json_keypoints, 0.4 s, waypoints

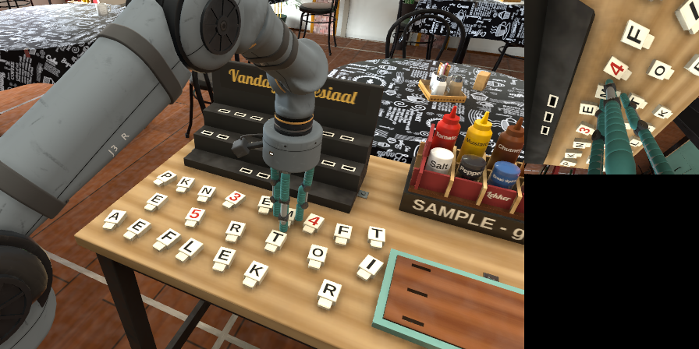R 668 -63 19, -1 1 -100, -35 -94 0, 36. Base. Camera 153 -252 511, 74 35 -58, 43 -90 1
{"arm": {"points": [668.2, -64.0, 139.0, 677.3, -37.1, 19.1, 657.8, -89.5, 18.9]}, "base": [0.0, 0.0, 0.000]}

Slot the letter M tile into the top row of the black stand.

{"arm": {"points": [628.2, -83.4, 160.3, 636.3, -61.9, 40.2, 617.7, -104.8, 40.4]}}
